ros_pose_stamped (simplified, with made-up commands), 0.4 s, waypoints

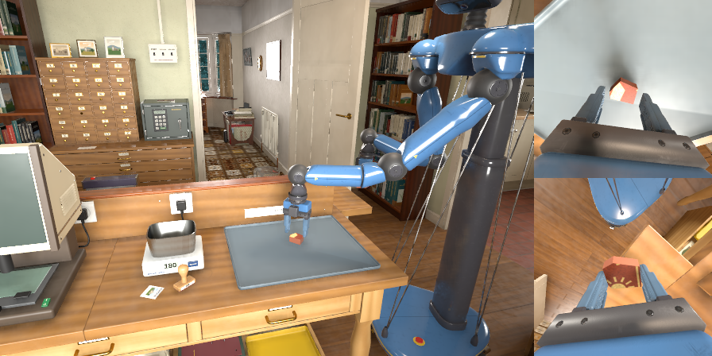R 272 -252 97, 0 0 -100, 49 87 0, 57. L 645 151 49, 0 0 -100, -89 46 0, 62. Base. Camera 781 1220 642, -2 -94 -34, -100 2 0
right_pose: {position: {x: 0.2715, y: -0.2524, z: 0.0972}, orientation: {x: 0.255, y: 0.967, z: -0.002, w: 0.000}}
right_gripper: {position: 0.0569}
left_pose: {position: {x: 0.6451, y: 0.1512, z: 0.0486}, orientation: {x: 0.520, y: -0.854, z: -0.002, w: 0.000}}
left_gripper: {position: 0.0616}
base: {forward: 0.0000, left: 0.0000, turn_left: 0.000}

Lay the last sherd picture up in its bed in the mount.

right_pose: {position: {x: 0.2716, y: -0.2523, z: 0.0975}, orientation: {x: 0.255, y: 0.967, z: -0.002, w: 0.000}}
right_gripper: {position: 0.0472}
left_pose: {position: {x: 0.6455, y: 0.1512, z: 0.0345}, orientation: {x: 0.520, y: -0.854, z: -0.001, w: -0.001}}
base: {forward: 0.0002, left: 0.0001, turn_left: 0.000}
